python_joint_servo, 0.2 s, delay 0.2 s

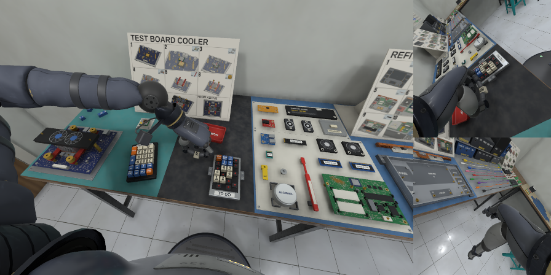R joints 89 146 -77 110 -99 67 -156, 109 -700 1007, 0 0 -100, 53 -85 0, 96, tips 15 -12 123, 21 106 124, 4 106 125, -13 107 122, -28 104 102. L joints 103 50 -110 123 110 -43 -31, 385 83 909, 0 0 -100, 6 100 0, 5, tips 18 -32 106, 18 -60 108, 7 -45 64, -10 -42 57, -22 -41 52. Torso joints 631. Base. Camera 125 12 1336, 61 10 -78, 16 -99 0
right.servo_j([1.547, 2.552, -1.349, 1.914, -1.732, 1.163, -2.726])
right.gripper.move(0.096)
right.move_thumb(0.015, -0.012, 0.123)
right.move_index(0.021, 0.106, 0.124)
right.move_middle(0.004, 0.106, 0.125)
right.move_ring(-0.013, 0.107, 0.122)
right.move_little(-0.028, 0.104, 0.102)
left.servo_j([1.797, 0.874, -1.928, 2.155, 1.913, -0.757, -0.542])
left.gripper.move(0.005)
left.move_thumb(0.018, -0.032, 0.106)
left.move_index(0.018, -0.060, 0.108)
left.move_middle(0.007, -0.045, 0.064)
left.move_ring(-0.010, -0.042, 0.057)
left.move_little(-0.022, -0.041, 0.052)
torso.move(0.631)
base.move(0.000, 0.000, 0.000)

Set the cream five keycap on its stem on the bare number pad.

right.servo_j([1.546, 2.553, -1.346, 1.915, -1.730, 1.165, -2.726])
left.servo_j([1.810, 0.622, -1.979, 2.206, 1.600, -0.597, -0.049])
left.gripper.move(0.000)
left.move_thumb(0.018, -0.035, 0.105)
left.move_index(0.018, -0.057, 0.106)
left.move_ring(-0.011, -0.042, 0.057)
left.move_little(-0.021, -0.041, 0.052)
